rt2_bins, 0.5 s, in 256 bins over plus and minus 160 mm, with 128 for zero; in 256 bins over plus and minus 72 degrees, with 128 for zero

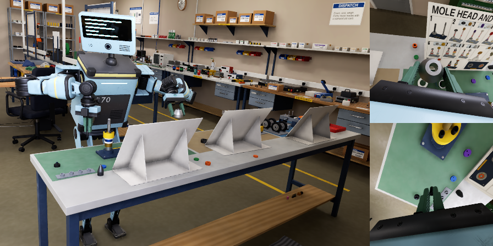R 477 -275 990, 1 0 -100, 70 72 1, 10. L 570 199 1061, 67 -10 -74, -15 -99 0, 57. Base. Camera 1902 -775 1438, -77 59 -25, 59 80 9

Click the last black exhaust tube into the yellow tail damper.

0 75 192 141 127 128 198 255 128 128 128 128 128 128 145 128 128 128
